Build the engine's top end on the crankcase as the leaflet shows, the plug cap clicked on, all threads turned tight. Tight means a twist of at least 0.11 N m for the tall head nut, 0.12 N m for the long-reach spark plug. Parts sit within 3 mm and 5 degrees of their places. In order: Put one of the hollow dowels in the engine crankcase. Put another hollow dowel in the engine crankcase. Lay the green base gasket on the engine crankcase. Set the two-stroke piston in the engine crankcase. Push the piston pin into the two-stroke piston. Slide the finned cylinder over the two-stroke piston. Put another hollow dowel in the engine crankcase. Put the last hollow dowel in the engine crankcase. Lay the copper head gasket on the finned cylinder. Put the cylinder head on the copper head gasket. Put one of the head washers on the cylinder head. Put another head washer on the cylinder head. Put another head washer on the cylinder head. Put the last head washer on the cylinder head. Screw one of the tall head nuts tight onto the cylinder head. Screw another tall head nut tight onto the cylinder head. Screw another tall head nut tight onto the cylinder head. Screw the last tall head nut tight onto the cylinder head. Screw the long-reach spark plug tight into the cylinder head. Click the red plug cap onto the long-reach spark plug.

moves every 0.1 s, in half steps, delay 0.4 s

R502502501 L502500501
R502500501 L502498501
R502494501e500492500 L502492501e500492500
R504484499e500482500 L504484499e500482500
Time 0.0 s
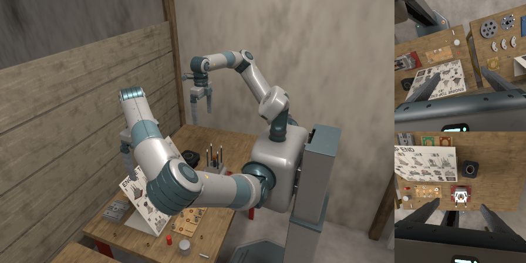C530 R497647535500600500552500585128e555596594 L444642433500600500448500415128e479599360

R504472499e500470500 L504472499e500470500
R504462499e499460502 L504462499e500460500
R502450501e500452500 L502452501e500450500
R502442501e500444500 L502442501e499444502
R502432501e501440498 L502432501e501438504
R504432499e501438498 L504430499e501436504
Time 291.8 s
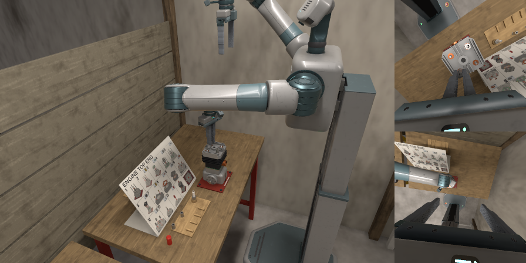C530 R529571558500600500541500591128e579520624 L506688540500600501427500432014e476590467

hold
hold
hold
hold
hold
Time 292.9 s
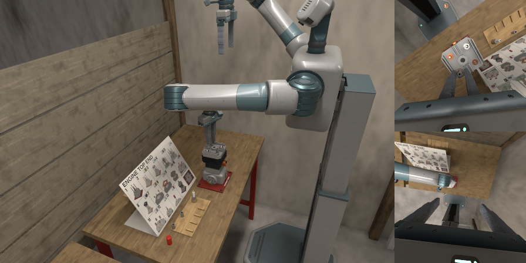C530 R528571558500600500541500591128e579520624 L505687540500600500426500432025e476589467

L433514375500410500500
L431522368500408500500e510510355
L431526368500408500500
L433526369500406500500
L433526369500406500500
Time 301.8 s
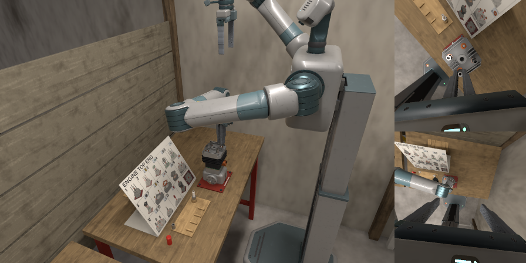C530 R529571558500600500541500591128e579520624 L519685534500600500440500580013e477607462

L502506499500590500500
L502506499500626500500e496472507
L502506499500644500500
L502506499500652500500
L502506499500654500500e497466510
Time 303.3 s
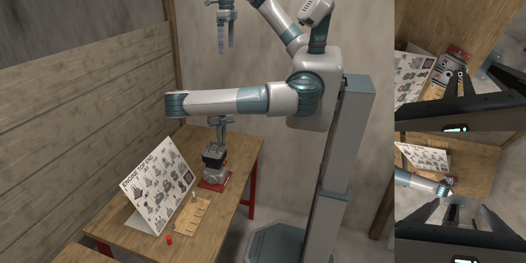C530 R529571558500600500541500591128e579520624 L519687534500600500599500515013e476595465

L501506498498656501500e502470515
L501506498498656501500
L501506498498656501500e503466518
L501506498499656502500
L501506498499656502500e505470518
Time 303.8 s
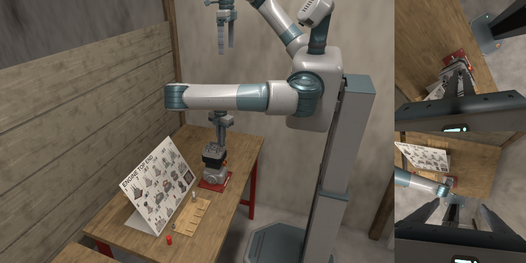C530 R529571558500600500541500591128e579521624 L519687534500600501572500431013e476589467

L501506498499658502500
L502506499499658502500
L502506499499656502500e507472521
L502506499499656502500
L502506499499656502500
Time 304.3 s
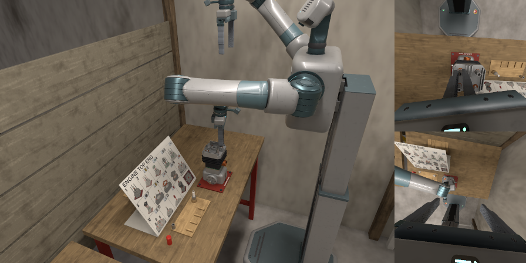C530 R529571558500600500541500591128e579521624 L519687534500600500468500405013e476583470

L502506499499656502500e507474519
L501506498499648502500
L501506498499612502500
L501506498500566500510
hold
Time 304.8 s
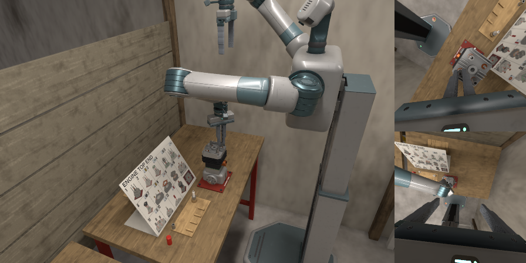C530 R529571558500600500541500591128e579520624 L519687535500600500402500478013e477578473

L502504499500512500500
hold
hold
hold
hold
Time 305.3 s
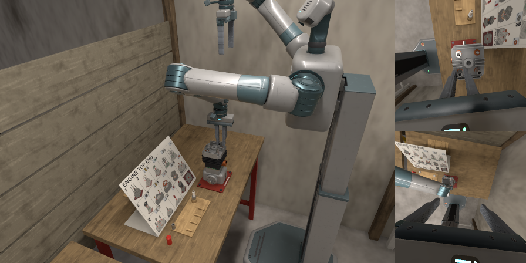C530 R528571558500600500541500591128e579520624 L519688534500600500406500535023e478575475

hold
L502500501500454500500
L502500501500408500500e497512495
L502500499500370500500
L501500498500354500500
L501502498500348500500e494524486
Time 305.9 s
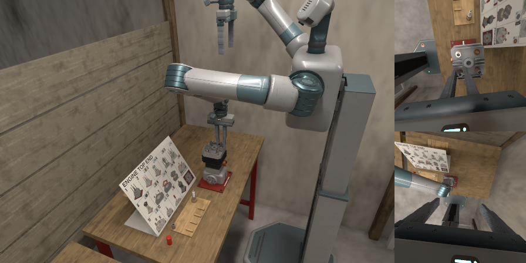C530 R528571558500600500541500591128e579520624 L519688534500600500407500536023e478575475

L502502499500346500500
L502502501500346500500
L502502499500346500500
L502502499502346501500e496526486
L501500498502346501500
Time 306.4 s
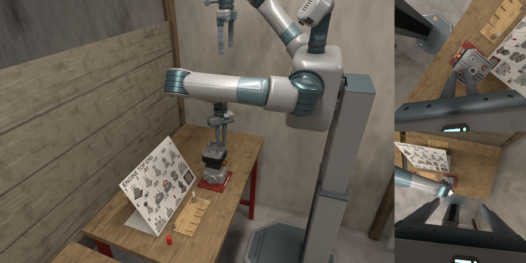C530 R528571558500600500541500591128e579520624 L519687534500600500411500454023e477578473

L502500499502344501500
L502500499500344500500
L502500499500344500500e497528489
L502502501500346500500
L500502500502346501500
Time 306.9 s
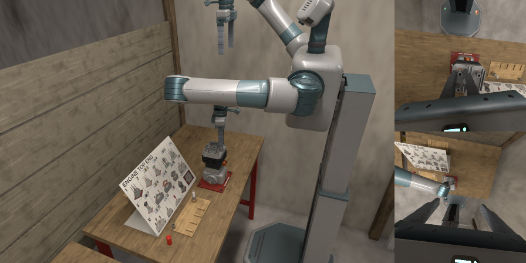C530 R528571558500600500541500591128e579520624 L519687534500600500493500400023e477583471

L502502501502346501500e497530487
L502500499502346501500
L502500499500346500500
L502500499500344500500
L502500499500344500500e499532487
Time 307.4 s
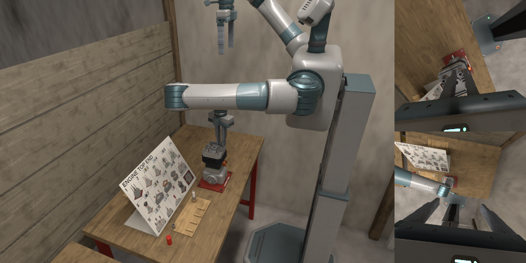C530 R529571558500600500541500591128e579520625 L519687535500600500575500434023e476589468

L501502498500344500500
L502500499502346501500
L502502499502346501500e501532488
L502500499502346501500
L502500501500344500500
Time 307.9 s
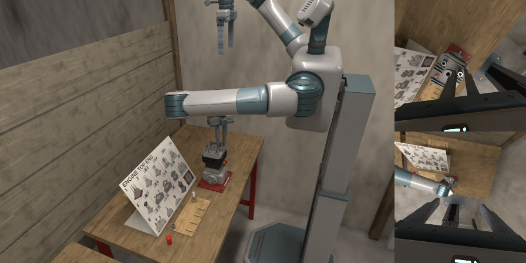C530 R529571558500600500541500591128e579521624 L519687535500600500592500540023e476596466

L502502501500352500500e504532495
L502502499500390500500
hold
L502500499500472500500
hold
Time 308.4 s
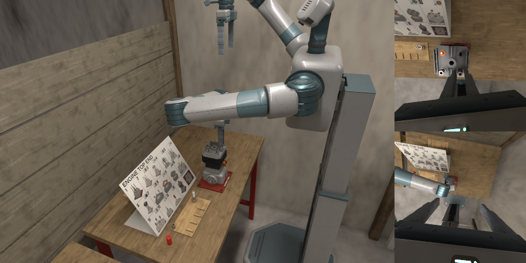C530 R529571558500600500541500591128e579520624 L519687534500600500513500599023e476602463

hold
L500502500500500500477
hold
hold
hold
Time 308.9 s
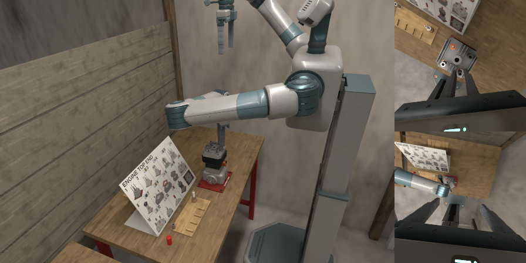C530 R529571558500600500541500591128e579520624 L519687534500600500476500597023e476605463

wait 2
L502502499500544500500
L502502499499590502500
L502502499499630502500e496470507
L502502499499646502500
L502502499500652500500
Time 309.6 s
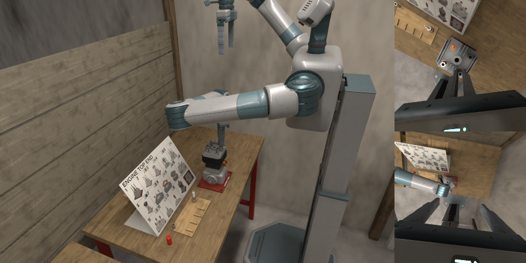C530 R529571558500600500541500591128e579520624 L519687534500600500476500597013e476605463

L502502499500654500500e497462510
L502502499500654500500
L502502499499654502500
L502502499499654502500e500464515
L502502499499654502500
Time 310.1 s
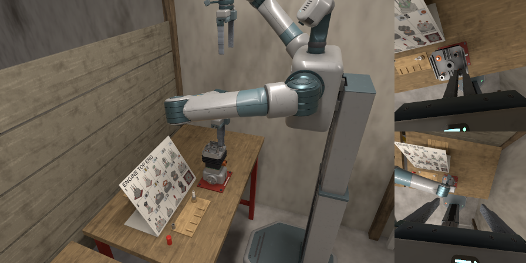C530 R528571558500600500541500591128e579520624 L519687534500600500557500582013e476601464

L501502498500656500500
L501502498499656502500
L501502498499656502500e503468513
L501502498499654502500
L502502499498654501500
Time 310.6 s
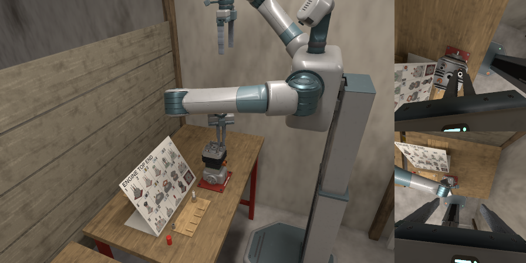C530 R528571558500600500541500591128e579520624 L519687534500600500600500495013e476594466

L502502499499654502500e503466518
L501502498499654502500
L501502498499656502500
L501502498499656502500
L501502498499656502500
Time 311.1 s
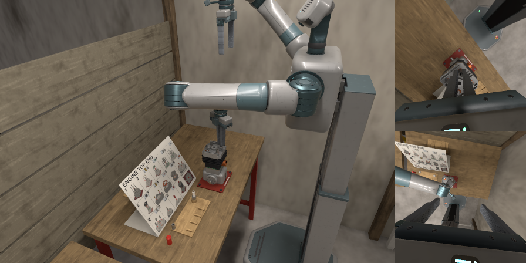C530 R529571558500600500541500591128e579521624 L519687534500600500556500417013e476588468

L501502498499654502500e507468519
L501502498499654502500
L501502498499654502500
L501502498499656502500
L501502498499656502500e507470519
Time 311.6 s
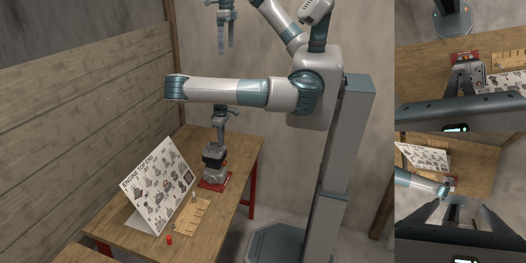C530 R529571558500600500541500591128e578520625 L519687534500600500449501414013e477582471

L501502498499648502500
L501502498499608502500
L501502498499564502510
hold
hold
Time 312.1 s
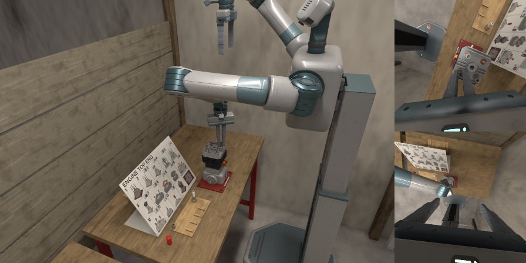C530 R529571558500600500541500591128e579520624 L519687534500600500401501489013e478577474

hold
hold
hold
L502500499500456500500
L502500499500410500500
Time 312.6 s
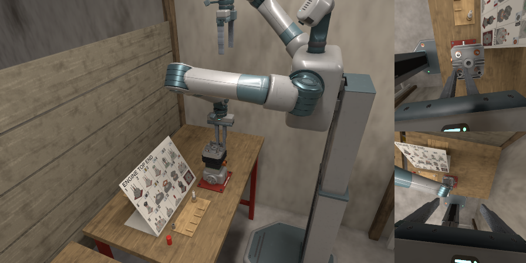C530 R528571558500600500541500591128e579520624 L519688534500600500407500536023e478574475

L502500499500372500500e495522488
L502502501502356501500
L502502499502350501500e495522488
L502502499502348501500
L502500499500346500500
L502502501500346500500e494528486
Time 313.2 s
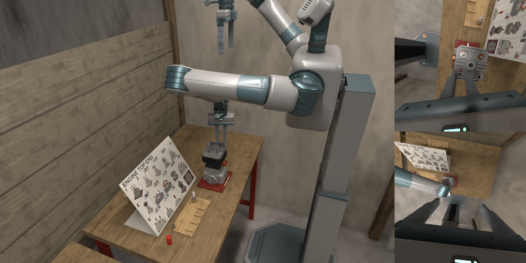C530 R528571558500600500541500591128e579520624 L519687534500600500400500502023e478576475

L502502499500346500500
L500500500502346501500
L502502499502346501500e496532484
L502502499502346501500
L502502499502346501500e497526489
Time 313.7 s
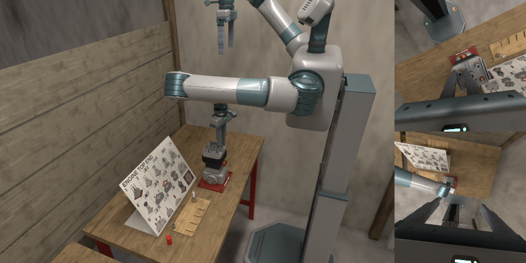C530 R529571558500600500541500591128e579520624 L519687534500600500444500417023e477581472

L502500501502346501500
L501500498500346500500
L502502499502346501500e497530487
L502502499502348501500
L502502501502348501500
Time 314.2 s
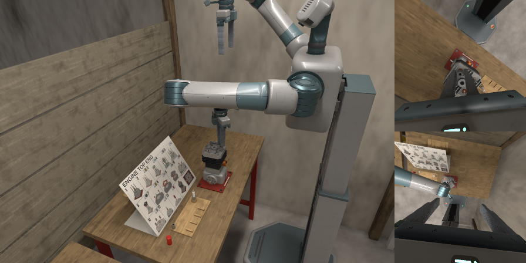C530 R529571558500600500541500591128e579521624 L519687534500600500542500409023e476587469

L502500499500348500500e498534485
L502502499501346498500
L501500498500346500500e500534485
L502502499502346501500
L501502498502346501500e501528488
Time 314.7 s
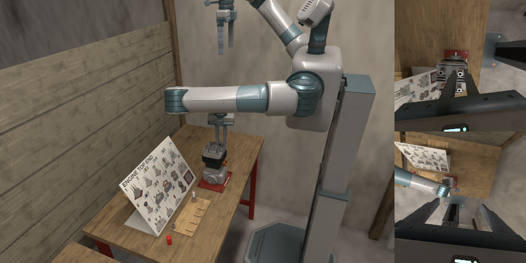C530 R528571558500600500541500591128e579521624 L519687534500600500599500487023e476593467

L502502501502346501500
L502500501500346500500
L502500501500354500500
L502502499500392500500
L502502499500436500500
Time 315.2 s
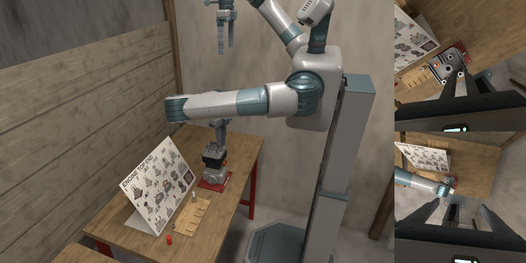C530 R528571558500600500541500591128e579520624 L519687534500600500563500578023e476600464

hold
hold
hold
L502502499500500500477
hold
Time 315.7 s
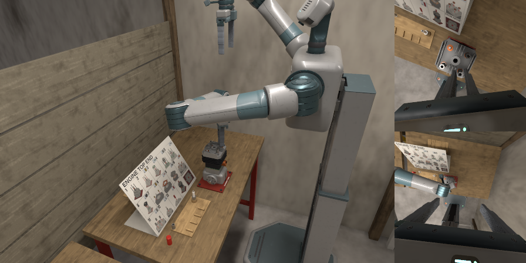C530 R528571558500600500541500591128e579520624 L519687534500600500484500599023e476606462

hold
hold
hold
hold
L502500499500544500500e498482506
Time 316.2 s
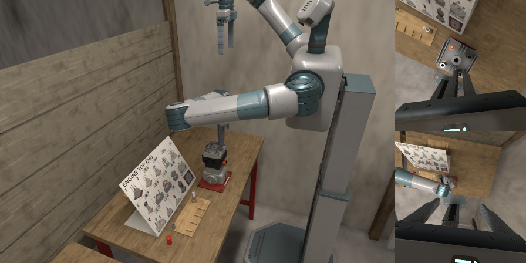C530 R528571558500600500541500591128e579520624 L519687534500600500480500598013e476606462

L502500499499590502500
L502502499499628502500
L502502499499644502500e497462512
L502502499500650500500
L502500499500652500500
L502500499500654500500e499462512
L502502499500654500500
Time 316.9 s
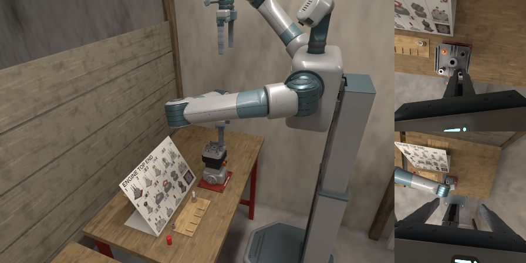C530 R528571558500600500541500591128e579520624 L519687534500600500524500597013e476603463

L502502499499654502500
L502502499499654502500e501468513
L502502499499654502500
L502502499498654499500
Re498500499 L502502499498654499500e502466515
